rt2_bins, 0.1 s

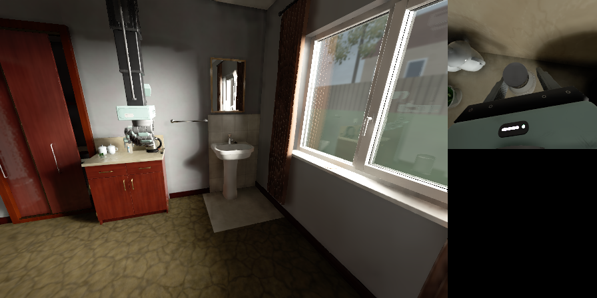R 855 325 90, 56 24 -79, 40 -92 0, 70. Base. Camera -1353 -260 632, 92 -27 -28, -28 -96 0

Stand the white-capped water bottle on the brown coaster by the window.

0 128 128 128 128 128 128 102 128 128 128
